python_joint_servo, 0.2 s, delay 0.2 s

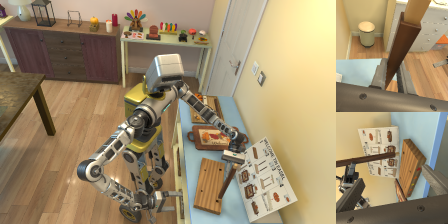R joints 82 94 -136 112 47 36 -85, 367 -319 159, 75 62 -23, -10 -24 -97, 110. L joints 58 5 -45 72 -105 61 -35, 559 -119 284, 20 -84 -51, -97 -24 0, 19. Torso joints 469. Base. Camera 498 -866 1233, -30 69 -66, 88 47 10
right.servo_j([1.438, 1.646, -2.368, 1.951, 0.822, 0.626, -1.488])
right.gripper.move(0.110)
left.servo_j([1.016, 0.093, -0.794, 1.254, -1.826, 1.061, -0.606])
left.gripper.move(0.019)
torso.move(0.469)
base.move(0.000, 0.000, 0.000)

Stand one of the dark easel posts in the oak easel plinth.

left.servo_j([0.994, 0.093, -0.797, 1.248, -1.823, 1.043, -0.627])
left.gripper.move(0.000)
